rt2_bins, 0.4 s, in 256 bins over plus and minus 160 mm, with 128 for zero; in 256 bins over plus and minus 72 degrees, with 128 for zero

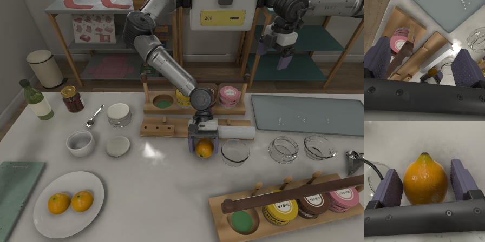R 704 -110 38, 59 5 -81, -13 -98 -16, 73. L 454 133 239, 0 0 -100, 90 44 0, 94. Base. Camera 1133 -179 646, -68 -1 -74, -1 100 -1

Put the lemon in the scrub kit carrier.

0 128 128 128 128 128 128 76 128 128 128 128 128 128 0 128 128 128
